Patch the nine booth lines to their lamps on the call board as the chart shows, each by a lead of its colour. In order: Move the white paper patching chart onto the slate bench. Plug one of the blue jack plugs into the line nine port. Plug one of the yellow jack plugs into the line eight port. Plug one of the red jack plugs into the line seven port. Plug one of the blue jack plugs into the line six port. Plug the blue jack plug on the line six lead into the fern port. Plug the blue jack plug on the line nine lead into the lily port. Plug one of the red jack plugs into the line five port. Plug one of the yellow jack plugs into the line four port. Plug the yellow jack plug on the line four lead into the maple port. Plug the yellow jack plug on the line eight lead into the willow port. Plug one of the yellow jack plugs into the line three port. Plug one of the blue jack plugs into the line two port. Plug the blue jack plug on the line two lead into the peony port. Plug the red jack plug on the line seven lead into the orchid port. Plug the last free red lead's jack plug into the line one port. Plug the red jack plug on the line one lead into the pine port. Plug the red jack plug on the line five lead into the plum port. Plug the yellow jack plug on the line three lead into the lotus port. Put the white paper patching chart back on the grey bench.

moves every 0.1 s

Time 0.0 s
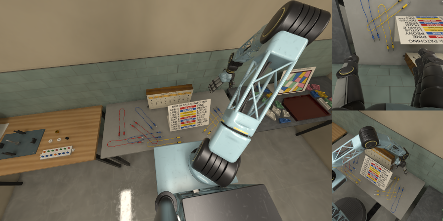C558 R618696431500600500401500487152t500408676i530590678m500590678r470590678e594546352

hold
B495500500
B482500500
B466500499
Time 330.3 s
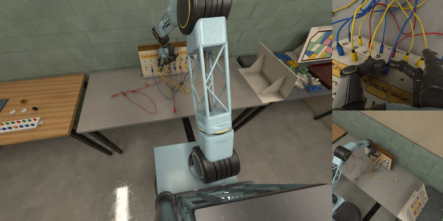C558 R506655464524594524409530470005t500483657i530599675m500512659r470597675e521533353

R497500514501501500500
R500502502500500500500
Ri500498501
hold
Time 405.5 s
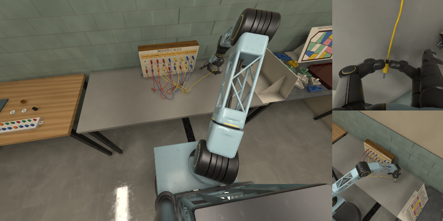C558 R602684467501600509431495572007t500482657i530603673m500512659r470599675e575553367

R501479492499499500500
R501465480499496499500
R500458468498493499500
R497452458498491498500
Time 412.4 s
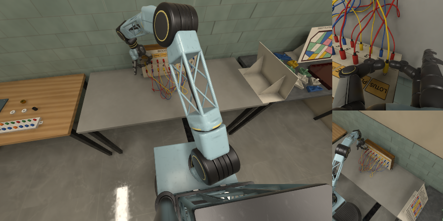C558 R457654453528595513409530473009t500481657i530603673m500513660r470599675e504547360

R502501498506497502500
R502503497506496502500t500499499m500500499
R503504496505496502500t500499500
Rt500496500i500501500m500504500r500503498
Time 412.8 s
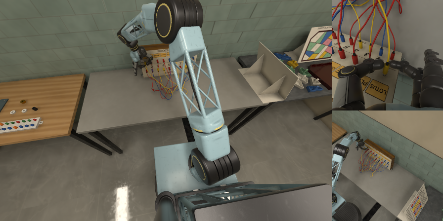C558 R457655452525594522409531471012t500480657i530604673m500515660r470599675e506542356

R500501499502499501500t500496500
Rt500496500i500502499m500504500
R500500500500500500500t500499500i500509494m500503500r500511493
Rt500501501r500516490
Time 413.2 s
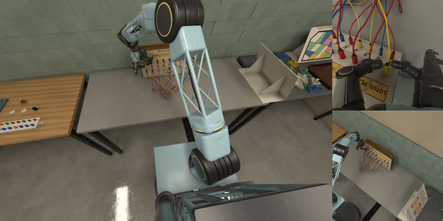C558 R457655452524594523409530471019t500476657i530608670m500519660r470606671e506541355

R500500500t500502501i500515488r500516489
Rt500503501i500514488m500498500r500515488
Rt500506500i500512490m500495500
Rt500505500r500508493
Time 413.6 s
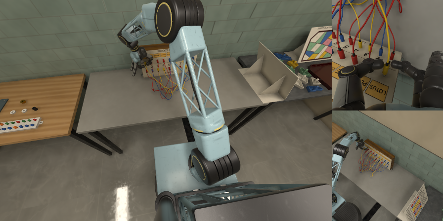C558 R457655452524594523409530471014t500480658i530620662m500517660r470618663e506541355

Rt500499500m500495500
Rt500498500m500495500
R500500500t500501499m500497498
Rt500508496i500498502m500489493r500500499
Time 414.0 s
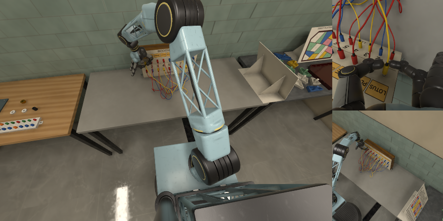C558 R457655452524594523409530471011t500479658i530624658m500513660r470622660e506541355

Rt500513493i500494505m500482488r500496503
Rt500514492i500490508m500480487r500493506
Rt500513494i500491507m500482489r500493505
Rt500510496i500492506m500485492r500494504
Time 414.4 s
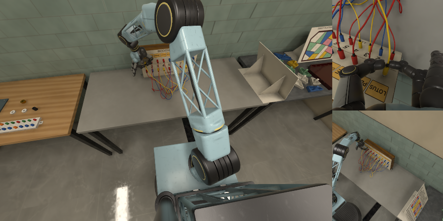C558 R457655452524594523409530471006t500483656i530615665m500512658r470612667e506541355

R500499501t500511495i500492505m500483491
R500500502t500513494i500492505m500480489r500493504
R499500504t500514492i500492505m500479487r500493504
R499500506t500514493i500492505r500493504
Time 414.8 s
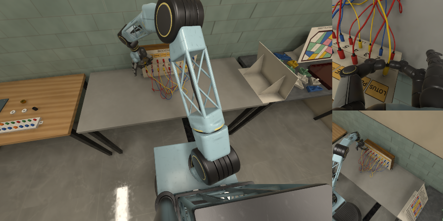C558 R457655453524594523409530471006t500483657i530606671m500512659r470605672e506541356

R499499509i500492504m500478487r500494503
R498499511r500495503
R498500512
R498500513i500495502r500496502
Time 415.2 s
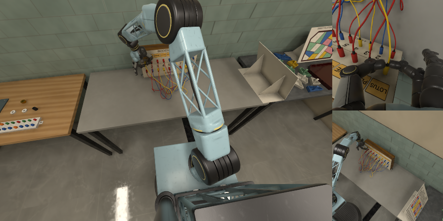C558 R457655455524594523409530471006t500483657i530599674m500512659r470599675e506542357

R498500511500501500500r500498501
R499499510
R499500511501501500500r500499500
R498500513
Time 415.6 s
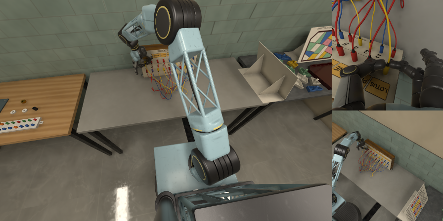C558 R457655456524594524409531471006t500483657i530595676m500513659r470597676e505544358

R498500515
R500502502500500500500r500498501
hold
hold
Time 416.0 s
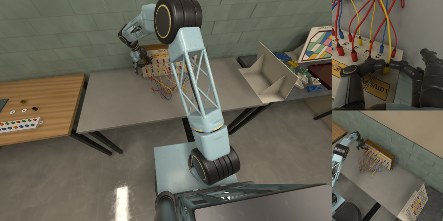C558 R457655456524594524409531471006t500483657i530595676m500512659r470595676e506542357

hold
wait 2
R499501503t500511494i500504498m500481489r500504498
Rt500503497i500515492m500493495r500515492
R500501502t500494501i500521487m500506500r500522487
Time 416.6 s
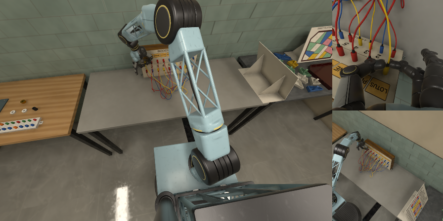C558 R457655456524594524409531471006t500483657i530599674m500512659r470599675e505543357

Rt500492501i500522486m500510501r500519488
R500501502t500492502i500518487m500512502r500515489
R500500500t500493502r500511491
R500493495m500503501
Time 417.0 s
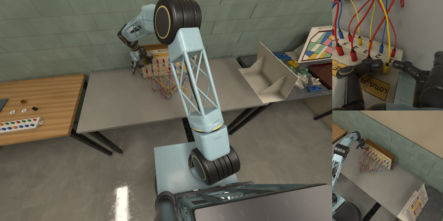C558 R457655456525594524409531471024t500476658i530622659m500523660r470620661e505543357

R503484488
R510473476t500500499i500501499
R521468466t500502499m500499500
R534467461499501499500
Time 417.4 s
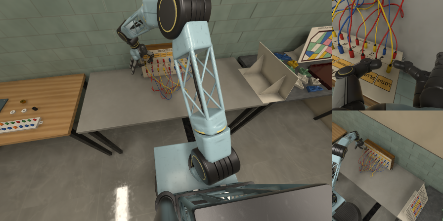C558 R461646447524594524409531471026t500474658i530624657m500523660r470624657e510533348

R545469462
R553473467498502498500
R559476472
R563480478498502498500
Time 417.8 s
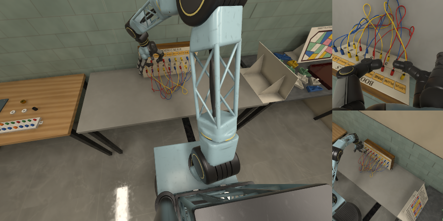C558 R481635433526594523409532472025t500475658i530625657m500523660r470624657e522518332

R565481483498502498500
R567483487498502498500
R568484491499502498500
R568486494499502498500
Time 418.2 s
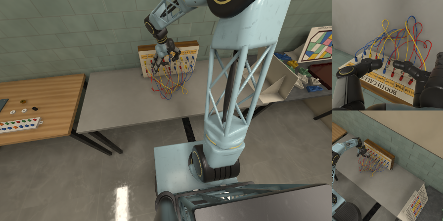C558 R509628427529593521410534474024t500475658i530625657m500523660r470624657e533510319

R568486496499502498500
R568488498498503497500
R568488499
R568489501499502498500
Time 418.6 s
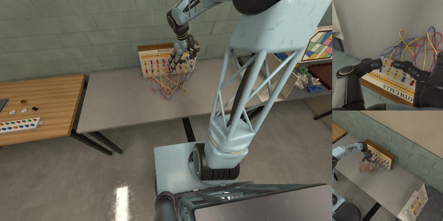C558 R537622425532593519410536476024t500475658i530625657m500523660r470624657e540507312

R568489501499502498500
R568490503499502497500
R567490504499502497500
R568491504
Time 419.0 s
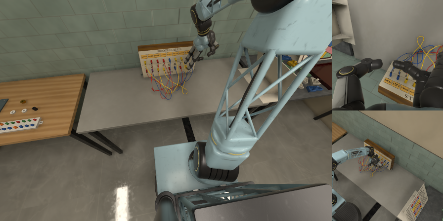C558 R565618426535592517410538477024t500475658i530625657m500523660r470624657e546506310

R568491504500502498500
R568492506500503497500
R567492507499502497500
R568493507499502498500
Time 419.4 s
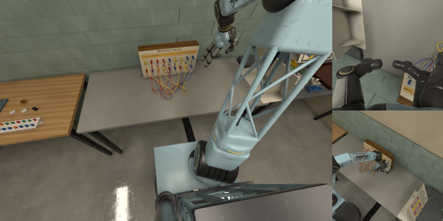C558 R594614428538592514411540480024t500475658i530625657m500523660r470624657e553507312

R568494507499502498500
R568494507500502497500
R567495508500502497500
R568496508500502497500
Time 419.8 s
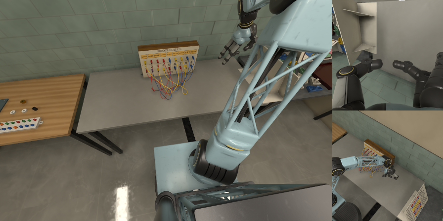C558 R622612431540591512411542481024t500475658i530625657m500523660r470624657e561511319

R568497509500502498500
R568498510499502498500
R568499510499502497500
R568503511500502497500
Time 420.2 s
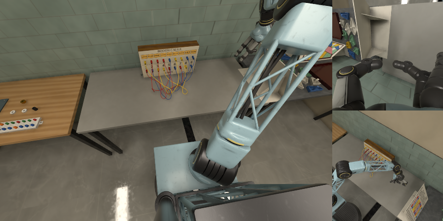C558 R651611435542590509411543483024t500475658i530625657m500523660r470624657e573518328

R567506511500502497500
R566510511
R562515512500501497500
R553521510
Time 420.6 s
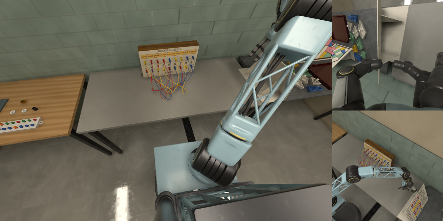C558 R678615439545589507412545485024t500475658i530625657m500523660r470624657e587530339

R539525508
R523523505501500498500
R510517503
R502510501
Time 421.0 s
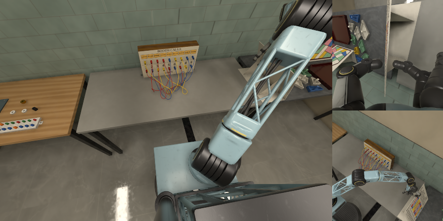C558 R690624441546589507413547486024t500475658i530625657m500523660r470624657e594538344

R500504500
hold
hold
hold
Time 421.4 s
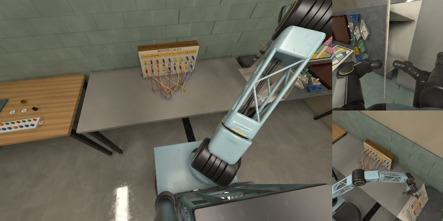C558 R690625441547588507413547486024t500475658i530625657m500523660r470624657e594538344

hold
R503504499
R507510498
R510515499
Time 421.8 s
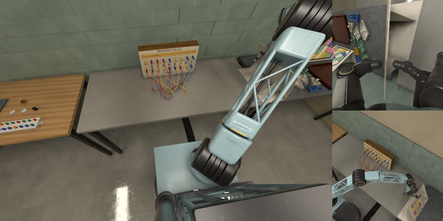C558 R692628441547588507413547486024t500475658i530625657m500523660r470624657e595539344

R510517501
R507515501
R505511501
R503505500
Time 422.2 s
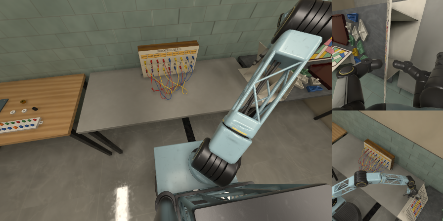C558 R695633441547588507413547486024t500475658i530625657m500523660r470624657e597542346

hold
hold
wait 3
R499500500
hold
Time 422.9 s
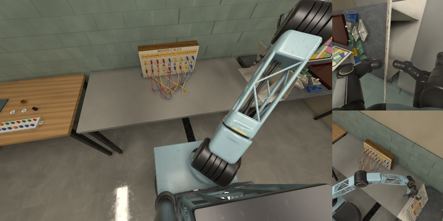C558 R695633441547588507413547486024t500475658i530625657m500523660r470624657e597542346

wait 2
R500499500t500503500m500496500
R499498500t500504500m500495500
Rm500495500
Rt500504500m500495500
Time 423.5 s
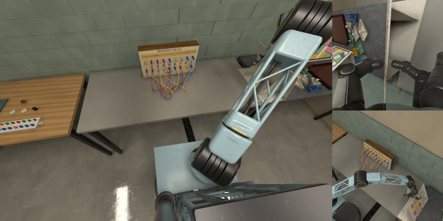C558 R695633441547588507413547486018t500478658i530625657m500519660r470624657e597542346

Rt500503500m500495500
Rt500503500m500495500
Rt500504500m500495500
Rt500504500m500495500
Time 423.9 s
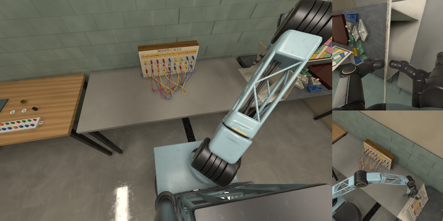C558 R695633441547588507413547486009t500481658i530625657m500513660r470624657e597542346

Rt500504500m500495500
R501499500500500501500t500505500m500495500
R505498501500500502500
R511496502499500504500t500505499m500499499
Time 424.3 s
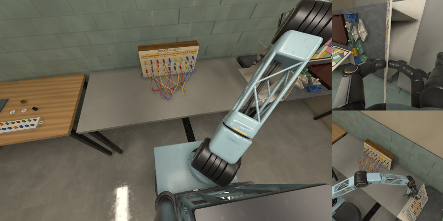C558 R696632441545589507412546486000t500485659i530625657m500509661r470624657e598543346

R518492503499500507500t500501498m500496497
R523490504499500509500t500504496i500494505m500489493r500495504
R525490504499500509500t500507495i500493506m500483490r500493506
R523491504499500509500t500509494i500493506m500483489r500493506
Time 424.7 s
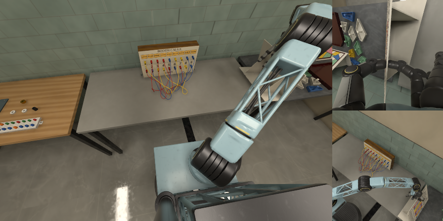C558 R703629443535593505408536485000t500486657i530621660m500507659r470621660e609553348

R520491504499500508500i500492506m500484491r500492506
R515493503499500505500t500510495i500492506r500492506
R510495502499500503500i500492506r500492506
R508496502500500503500i500492505r500492505
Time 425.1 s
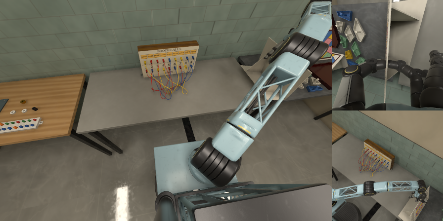C558 R710626444527596504405527484000t500487657i530612667m500507660r470612667e617568353

R509496503500500503500i500492505m500484490r500492505
R508497501499500503500i500492505r500493504
R504498500t500509494i500492505r500492504
Ri500492504
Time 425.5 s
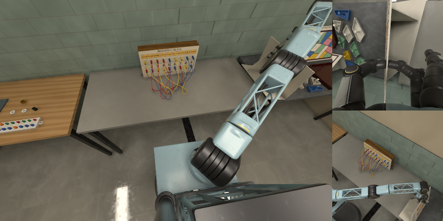C558 R713626444522597503404523484000t500487658i530603673m500507660r470603672e622587358

R500498498500500500500i500495502r500494503
Ri500497501r500494502
Ri500497501r500495502
hold
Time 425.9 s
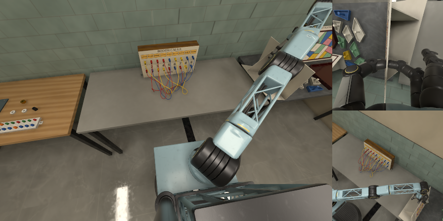C558 R713626444522597503404523484000t500487658i530597675m500507660r470595676e623589359

hold
hold
R497493499500501500500e497487496
R493487498500502500500e495476494
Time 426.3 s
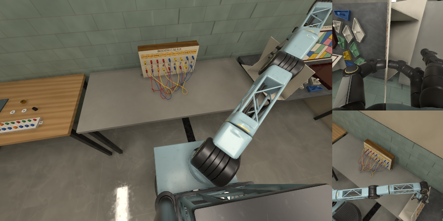C558 R713625444522597503404523485000t500487658i530595676m500507660r470594676e622587358

R487483497500504500500e489462489
R482485497500505500500e487455487
R478484495500506500500e485453485
R471481492500508500500e482451483
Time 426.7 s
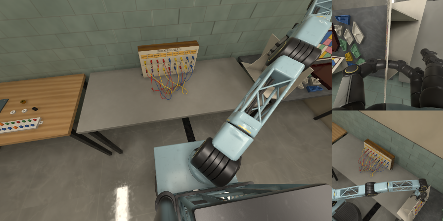C558 R706619443523597502403523491000t500487658i530595676m500507660r470594676e618570353

R463480491500511500500
R456479490500513500500
R452481489500513501500
R452483488500514501500
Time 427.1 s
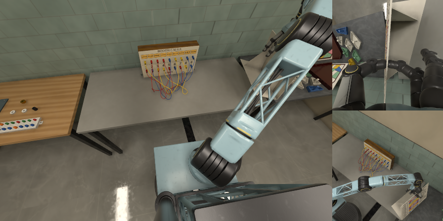C558 R689612439523597498403523508000t500487658i530595676m500507660r470594676e606549346

R451486489500514501500
R450488489499514501500
R450490488499514501500
R451491488499514501500
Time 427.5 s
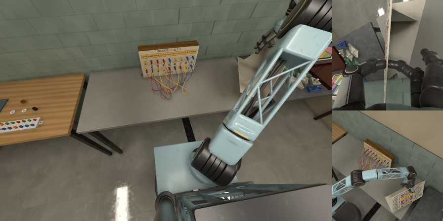C558 R669607434522597494407523528000t500487658i530595676m500507660r470594676e593534340

R450491489500514501500
R450491489500514501500
R450492489499514501500
R450492489499514501500
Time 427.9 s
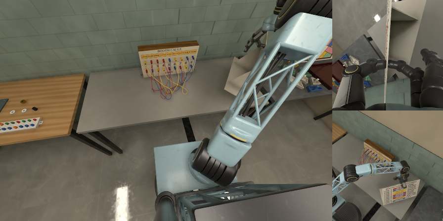C558 R648604429520598490414522546000t500487658i530595676m500507660r470594676e581524334

R449493490499514501500
R450492489499514500500
R450492489499514500500
R450493490500514501500
